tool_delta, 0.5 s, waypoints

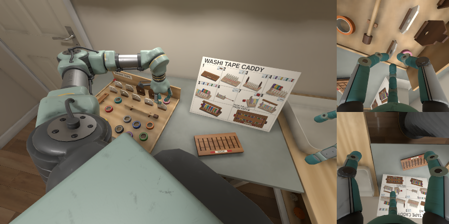R 384 277 116, 0 100 0, -75 0 66, 142, tips 0 -82 147, 71 41 147, -71 41 147. L -37 507 485, 3 100 6, -55 -3 83, 22, tips 0 19 147, 16 -9 146, -16 -9 146. Base. Head 42 52. Camera 593, 0 79 62, 100 0 0

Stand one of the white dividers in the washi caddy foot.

R500500500 L502497530499500495501t500500500i500500500m500500500 B500500500 E499500
